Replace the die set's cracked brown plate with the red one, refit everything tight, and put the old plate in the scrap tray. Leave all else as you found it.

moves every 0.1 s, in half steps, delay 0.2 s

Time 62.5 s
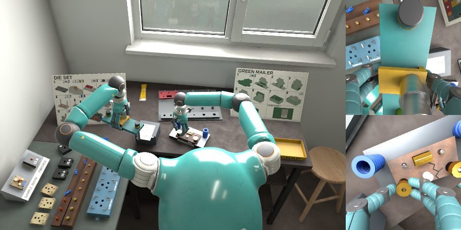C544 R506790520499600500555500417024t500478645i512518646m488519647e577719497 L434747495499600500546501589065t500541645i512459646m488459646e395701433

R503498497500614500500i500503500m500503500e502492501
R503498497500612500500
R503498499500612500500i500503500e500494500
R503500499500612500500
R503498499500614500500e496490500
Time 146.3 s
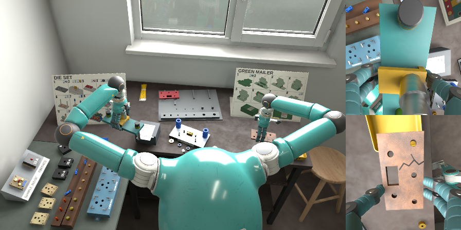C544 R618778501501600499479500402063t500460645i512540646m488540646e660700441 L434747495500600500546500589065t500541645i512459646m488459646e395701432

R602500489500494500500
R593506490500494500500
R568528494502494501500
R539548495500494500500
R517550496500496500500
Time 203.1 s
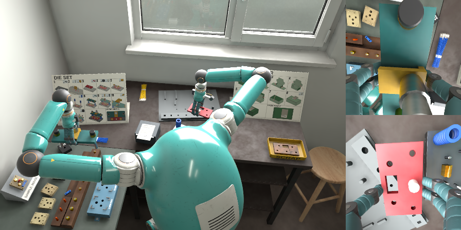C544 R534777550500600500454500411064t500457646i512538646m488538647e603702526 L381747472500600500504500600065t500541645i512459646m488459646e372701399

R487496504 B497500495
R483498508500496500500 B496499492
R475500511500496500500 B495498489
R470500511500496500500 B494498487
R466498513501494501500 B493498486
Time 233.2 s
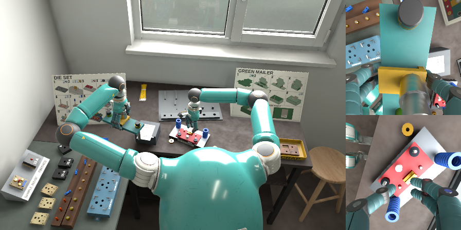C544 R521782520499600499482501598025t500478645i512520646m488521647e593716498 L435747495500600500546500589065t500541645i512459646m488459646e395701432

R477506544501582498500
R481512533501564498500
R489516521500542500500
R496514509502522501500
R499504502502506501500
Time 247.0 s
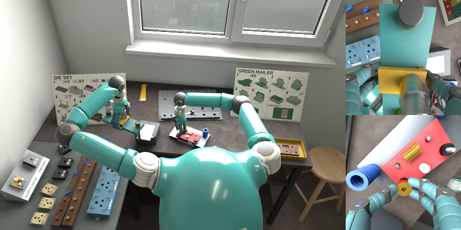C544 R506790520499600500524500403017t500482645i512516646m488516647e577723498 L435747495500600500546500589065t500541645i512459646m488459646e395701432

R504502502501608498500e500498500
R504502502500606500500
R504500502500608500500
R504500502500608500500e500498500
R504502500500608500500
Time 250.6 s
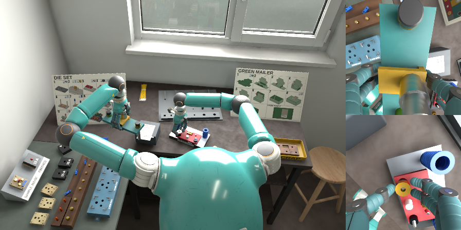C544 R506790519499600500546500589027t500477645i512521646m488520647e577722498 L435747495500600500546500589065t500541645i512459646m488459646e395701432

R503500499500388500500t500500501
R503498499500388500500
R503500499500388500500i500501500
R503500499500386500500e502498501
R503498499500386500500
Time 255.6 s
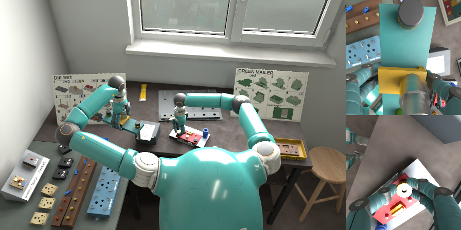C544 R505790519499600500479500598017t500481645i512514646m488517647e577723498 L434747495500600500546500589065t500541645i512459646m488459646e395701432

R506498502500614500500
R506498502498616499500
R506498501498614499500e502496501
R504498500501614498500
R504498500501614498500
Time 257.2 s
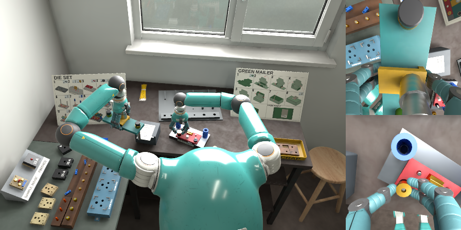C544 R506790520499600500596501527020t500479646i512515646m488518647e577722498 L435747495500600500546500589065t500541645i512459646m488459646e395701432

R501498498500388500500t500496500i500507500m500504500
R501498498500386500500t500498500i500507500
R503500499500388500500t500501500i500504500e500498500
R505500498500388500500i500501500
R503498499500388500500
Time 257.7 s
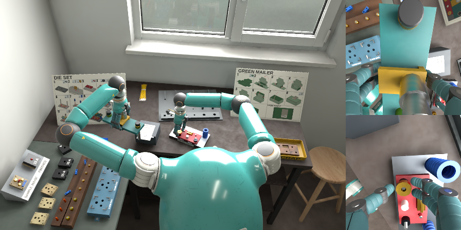C544 R506790519499600500526500597031t500475646i512523647m488523647e577722498 L435747495500600500546500589065t500541645i512459646m488459646e395701432

R503500499500386500500e500500500
R503500499500386500500
R503498499500386500500
R502500501500388500500e500500500
R502500501499388502500
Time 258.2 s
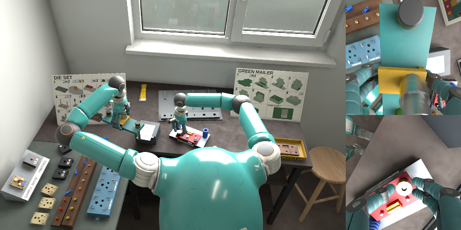C544 R506790519500600500430500571030t500476646i512523647m488523647e578723498 L435747495500600500546500589065t500541645i512459646m488459646e395701432

R502498501499388502500
R502498501500386500500e500498500
R502498501502386501500
R500500500502388501500
R502500501500388500500e498498499
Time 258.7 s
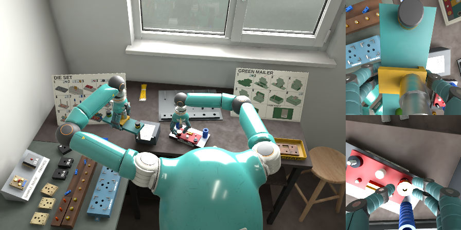C544 R506790520499600500406499465030t500476646i512523647m488523647e578723498 L435747495500600500546500589065t500541645i512459646m488459646e395701433

R500498500500388500500
R499498502500388500500
R500502500500386500500
R498498499500386500500e498496499
R499498497500388500500
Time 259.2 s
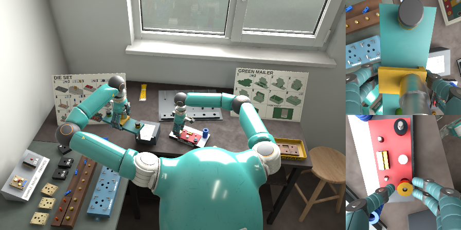C544 R506790520500600500472500404030t500476646i512523647m488523647e577724498 L435747495500600500546500589065t500541645i512459646m488459646e395701432

R498498499501388503500
R500500500499388502500e500500500
R500500500500386500500
R499498497502394501500
R499500497502434501500
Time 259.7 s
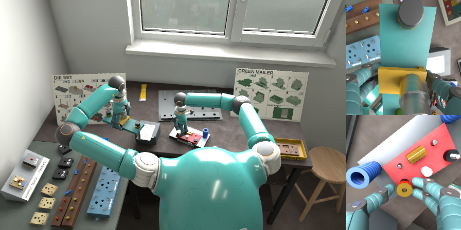C544 R506790520499600499569500427030t500476646i512523647m488523647e577723498 L435747495500600500546500589065t500541645i512459646m488459646e395701432

R501498498500474500500
hold
hold
R501500498500502500500t500505500i500496500m500494500
R501498498500504500500t500506500i500495500
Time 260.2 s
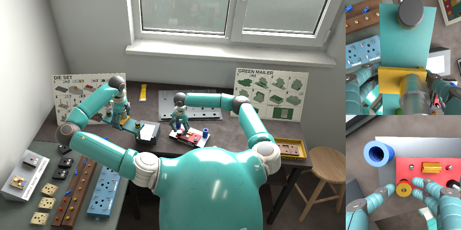C544 R506790520500600500592500461030t500476646i512523647m488523647e577724498 L435747495500600500546500589065t500541645i512459646m488459646e395701432

R503498499500508500500t500506500i500495500m500494500
R503498499500518500500t500501500i500495500
R503500499500550500500i500495500m500498499e502494501
R502500501500582500500i500495500m500499499
R502500501500600500500t500504499i500499500m500497499
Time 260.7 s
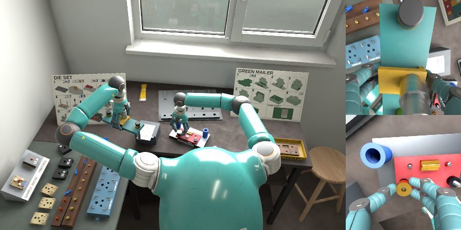C544 R506790520500600500583500444021t500480646i512517647m488518647e577723498 L435747495500600500546500589065t500541645i512459646m488459646e395701432

R503500499500608500500t500510497i500496498m500492498
R501500498500612500500t500514495i500493497m500488496e500496500
R501500498500612500500i500492497m500488496
R501498498500614500500t500513495m500488496
R501498498500614500500t500514494i500491496m500486495e497498501
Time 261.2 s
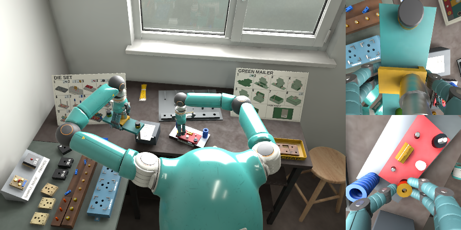C544 R506790520499600500500500400018t500482646i512515646m488518647e578723498 L435747495500600500546500589065t500541645i512459646m488459646e395701432

R498498499500614500500t500516494i500490496m500485495
R498498499500614500500t500517493i500489496m500484494
R500498500500614500500e500498500
R500498500501612498500
R499498502501614498500
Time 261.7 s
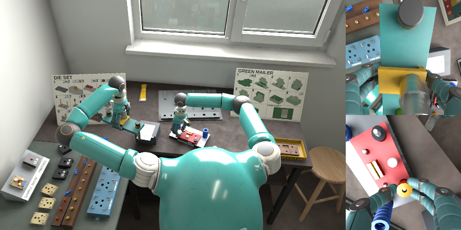C544 R506791519499600500413499450017t500482646i512515646m488517647e578723498 L435747495500600500546500589065t500541645i512459646m488459646e395701432

R499498502500616500500e500496500
R499498502500614500500
R501498503501614498500
R501498503501612498500
R501498503502614501500e500496500
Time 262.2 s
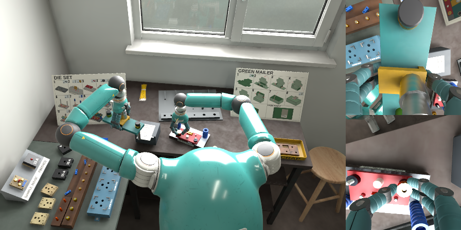C544 R506791519500600499413500550017t500482646i512515646m488517647e577723498 L435747495500600500546500589065t500541645i512459646m488459646e395701432

R503498503502614501500
R503498503500614500500
R503498503499612497500e496496500
R503498503501612498500
R506498502501614498500
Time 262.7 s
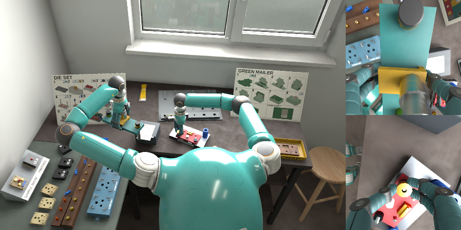C544 R505791519499600500499500600017t500482646i512515646m488517647e577723498 L434747495500600500546500589065t500541645i512459646m488459646e395701432

R506498502500614500500e502498501
R506498502500614500500
R506498501500612500500
R504498500500614500500e500496500
R504498500499608497500
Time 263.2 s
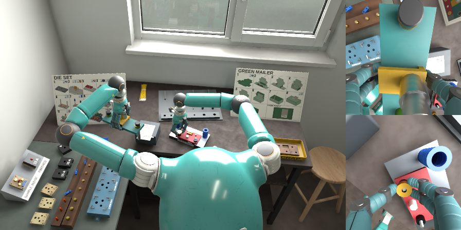C544 R505791520499600500586501552017t500482646i512515646m488517647e577723498 L434747495500600500546500589065t500541645i512459646m488459646e395701432

R504498500499568497500
R503498497500524500500
R503498497
hold
Rt500513495i500492497m500489496
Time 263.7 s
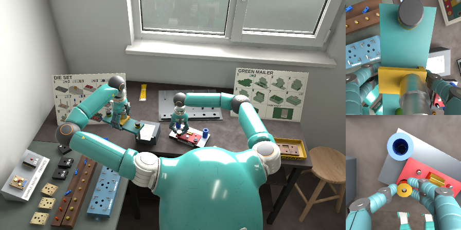C544 R505791520499600500600501502017t500482646i512514646m488517647e577722498 L435747495500600500546500589065t500541645i512459646m488459646e395701432

R503498497500498500500t500504499i500497499m500496499
R503498497500488500500t500499500i500501500m500501500
R502498496500450500500t500498500i500502500m500502500
R502500496500412500500t500498500i500503500m500504500
R501500498500392500500t500497500i500504500m500505500e500498500
R501500498500388500500t500497499i500506500
R501498498500388500500
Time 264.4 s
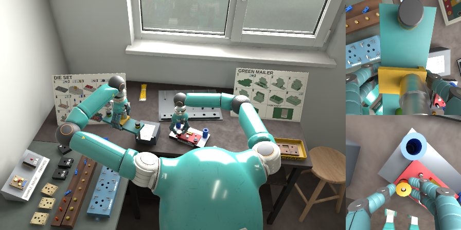C544 R506791519499600500589501545024t500478646i512517646m488520647e577723498 L435747495500600500546500589065t500541645i512459646m488459646e395701432

R502498496500386500500e500498500
R503500497500386500500
R503498499501386503500
R503500499499386502500e502500501
R503500499500388500500
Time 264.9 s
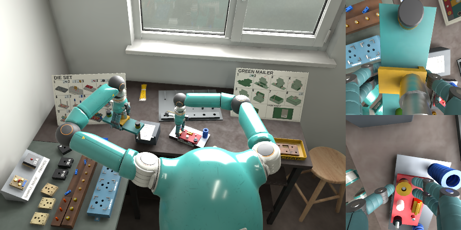C544 R506791519500600500506500600030t500475645i512523646m488523647e577723498 L435747495500600500546500589065t500541645i512459646m488459646e395701432

R503498499500388500500
R503498499500388500500
R502498501500386500500e503496499
R502500501500386500500
R502500501502386501500
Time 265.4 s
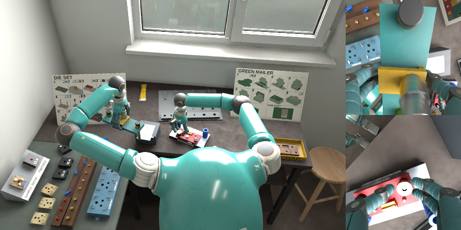C544 R506791519500600500417500556031t500475645i512523646m488523647e577723498 L435747495500600500546500589065t500541645i512459646m488459646e395701432

R502500501499388502500e502500501
R502498501499388502500
R502498501500388500500
R500500500502388501500e498498499
R500500500500386500500
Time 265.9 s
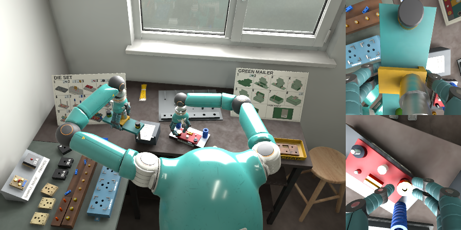C544 R507791520499600500415499447031t500475645i512523646m488523647e578723498 L435747495500600500546500589065t500541645i512459646m488459646e395701432

R500498500500386500500
R500500500500388500500
R498498499502386501500e497496501
R498500499502386501500
R498498499500388500500
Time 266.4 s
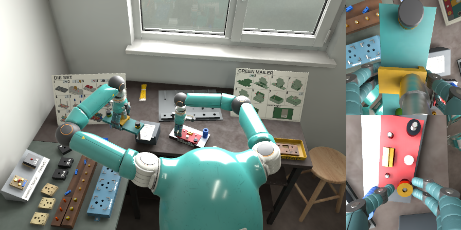C544 R506791520500600500492500400031t500475645i512523646m488523647e577723498 L435747495500600500546500589065t500541645i512459646m488459646e395701432

R501498498500388500500
R501500498499386502500e500496500
R500500500499394502500
R498498499500434500500
R501500498500474500500
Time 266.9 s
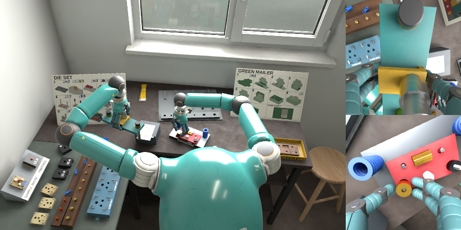C544 R506791520499600500582500443031t500475645i512523646m488523647e577723498 L435747495500600500546500589065t500541645i512459646m488459646e395701432

hold
hold
Rt500504500i500496500m500495499
R501498498500504500500i500495500m500494499
R501498498501508498500t500505500m500494500
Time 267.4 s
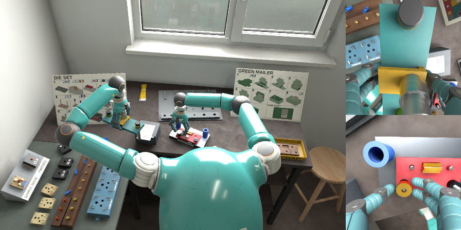C544 R506791520499600500592501460030t500476645i512523646m488523647e577723498 L435747495500600500546500589065t500541645i512459646m488459646e395701432

R501498498500518500500t500504500i500495500m500495500
R501500498500550500500t500499500i500495500m500501500
R503500499500582500500t500499500i500495500
R503500499500600500500t500503499i500499500m500496499e502496501
R501500498500608500500t500510497i500497498m500492498
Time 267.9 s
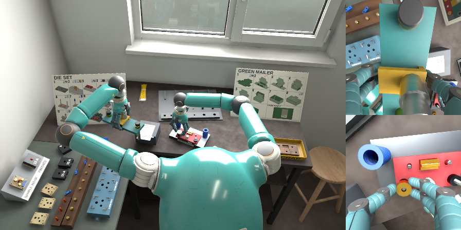C544 R506791520500600500578500437021t500479646i512516647m488519647e577724498 L435747495500600500546500589065t500541645i512459646m488459646e395701432

R499498497500612500500t500513496i500493497m500489497
R499498497500612500500t500515495i500490496m500487496e500498500
R499498497500614500500t500515494i500489496m500486495
R499498497500614500500
R498498499500614500500m500485495e500498500
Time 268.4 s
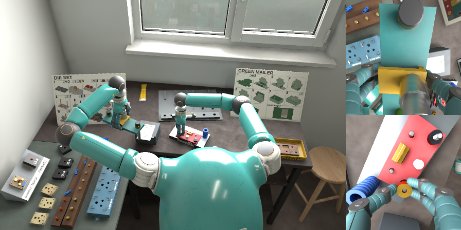C544 R507791520499600500489500401017t500482645i512514646m488518647e578723498 L435747495500600500546500589065t500541645i512459646m488459646e395701432

R498498499501614498500
R497498501501614498500
R497498501502614501500e500496500
R498498504502612501500
R500498504500612500500
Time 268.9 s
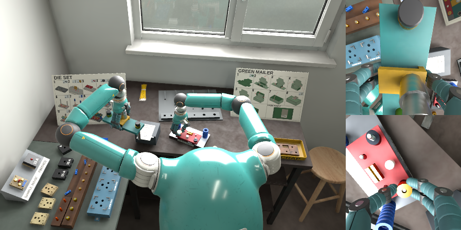C544 R506791519500600499408500460017t500482645i512513646m488518647e578723498 L435747495500600500546500589065t500541645i512459646m488459646e395701432

R500498504500614500500e500498500
R500498504501614498500
R502498505501614498500
R502498505503614499500e500496500
R505498504503616499500
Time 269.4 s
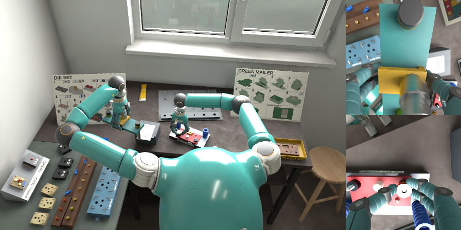C544 R506791519499600499419500558017t500481645i512513646m488518647e577723498 L434747495500600500546500589065t500541645i512459646m488459646e395701432

R505498504501614498500
R505498504500614500500e500498500
R506498502500614500500
R506498501500614500500
R506498501499612497500e500496500
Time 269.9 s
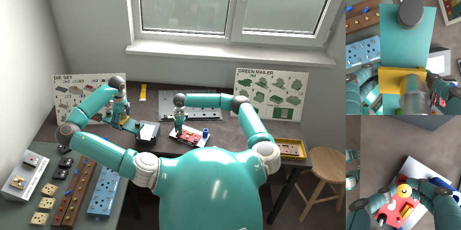C544 R505791519499600500510500599017t500481645i512513646m488518647e577723498 L434747495500600500546500589065t500541645i512459646m488459646e395701432

R506498501499614497500
R507498499501614498500t500515494i500492497
R507498499500614500500e506498501
R505498498500604500500
R504498495500568500500
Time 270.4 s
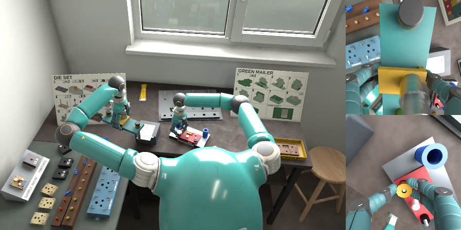C544 R505791520499600500591500542017t500481645i512513646m488517647e577723498 L434747495500600500546500589065t500541645i512459646m488459646e395701432

hold
R502498494498504499500
hold
hold
R501498498500500500500
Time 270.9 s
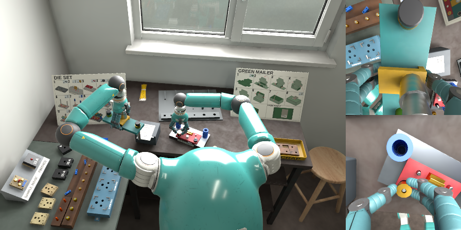C544 R506791520499600500600501502017t500481645i512513646m488517647e577723498 L435747495500600500546500589065t500541645i512459646m488459646e395701432

hold
hold
hold
R501498498500500500500
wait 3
Ri500493497
R502498496500496500500t500507498i500497499m500493498
R501498494500486500500t500499500i500501500m500500501
R501498494500450500500t500498500i500501500m500502500
R502500494500412500500t500498500i500502500m500503500
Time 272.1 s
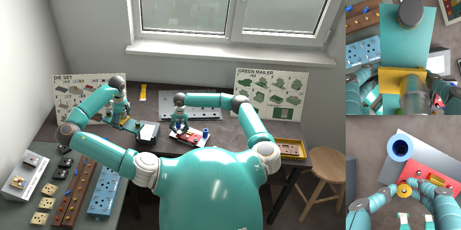C544 R505791520500600500599500510020t500480646i512515646m488519648e576723498 L435747495500600500546500589065t500541645i512459646m488459646e395701432

R502500496500392500500t500497499i500503499m500504499e500498500
R501498498499390502500t500497500m500504500
R501498498499388502500t500498500i500502500
R503500497500386500500
R503500497502386501500e502496501
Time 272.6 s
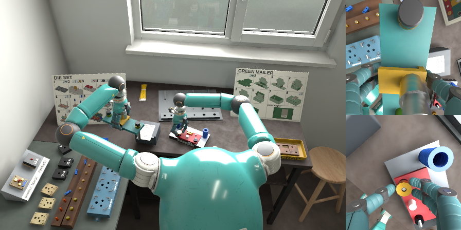C544 R506791519499600499555501584027t500476645i512519646m488523647e577723498 L435747495500600500546500589065t500541645i512459646m488459646e395701432

R501498498502386501500i500503500
R503498499500388500500
R503500499500388500500i500503500
R502500501500388500500m500500499e500498500
R502498501500386500500
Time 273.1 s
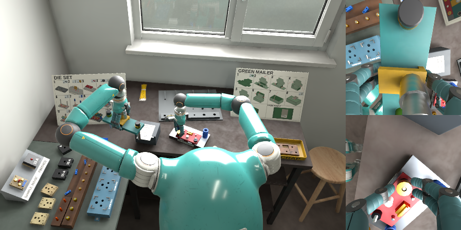C544 R506791519500600500456500590029t500476645i512522646m488523647e577724498 L435747495500600500546500589065t500541645i512459646m488459646e395701432

R503498499500388500500
R503500499500388500500e502498501
R502500501500386500500
R502498501500388500500
R502498501500388500500e500498500
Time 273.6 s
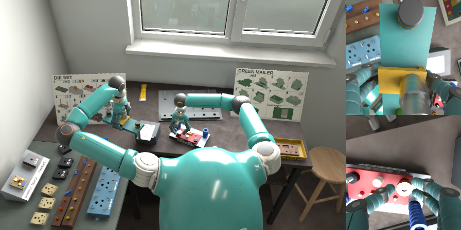C544 R506791519500600500400500507029t500476645i512522646m488523646e578723498 L435747495500600500546500589065t500541645i512459646m488459646e395702433

R502500501500388500500
R501498503500386500500
R500500500500388500500e498500499
R498500499500386500500
R498498499500388500500
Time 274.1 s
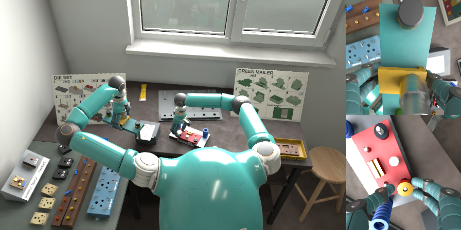C544 R506791520500600500444500417029t500476645i512522646m488523646e578723498 L435747495500600500546500589065t500541645i512459646m488459646e395701432

R500500500500386500500e498498499
R500498500499386502500
R498498499499386502500
R499500497500388500500
R499500497502388501500e497496501
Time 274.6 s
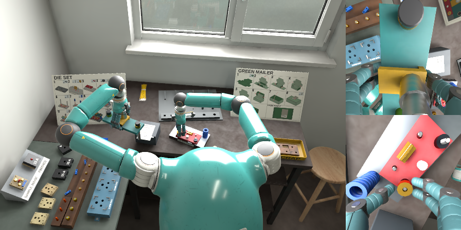C544 R506791520499600500552500415029t500476645i512522646m488523646e577724498 L435747495500600500546500589065t500541645i512459646m488459646e395701432

R501500498500394500500
R502498501500432500500
hold
R501500498
hold
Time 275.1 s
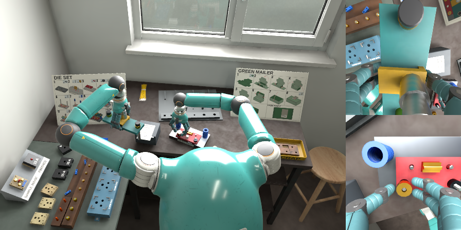C544 R506791520500600500592500460029t500476645i512522646m488523646e577723498 L435747495500600500546500589065t500541645i512459646m488459646e395701432

Rt500504500i500497500m500497500
Rt500505500i500496500m500496500
R503498499500502500500t500505500m500496500
R503498499500508500500t500505500i500496500m500496500
R501498498500518500500t500499500i500496500m500496500
R501500498500548500500i500496500m500501500
